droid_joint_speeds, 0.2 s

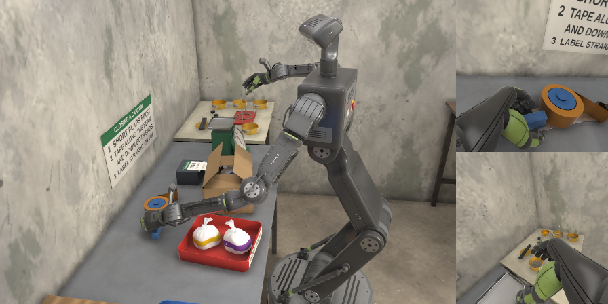R joints 58 75 -56 135 26 -80 131, 499 -310 357, 68 31 -67, 51 -85 13, 80, tips 15 -1 124, 21 94 125, 4 94 125, -13 94 121, -27 93 108. L joints 24 38 -5 48 89 -43 -12, 571 443 34, 28 -62 -73, -92 -40 -1, 56, tips 15 -11 124, 21 -82 125, 4 -82 125, -12 -83 122, -27 -85 109. Torso joints 471. Base. Camera -281 1436 959, 41 -79 -45, -90 -44 -5

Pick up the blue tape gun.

[0.00, -0.01, 0.00, -0.01, 0.00, 0.00, -0.01, 0.17, 0.000, 0.000, 0.000, 0.000, 0.000, 0.000, 0.000, 0.000, 0.000, 0.000, 0.000, 0.000, 0.000, 0.000, 0.000, 0.07, -0.11, 0.03, -0.21, 0.04, 0.02, -0.22, 0.42, 0.000, 0.000, 0.000, 0.000, 0.000, 0.000, 0.000, 0.000, 0.000, 0.000, 0.000, 0.000, 0.000, 0.000, 0.000, 0.000, 0.000, 0.000, 0.00]
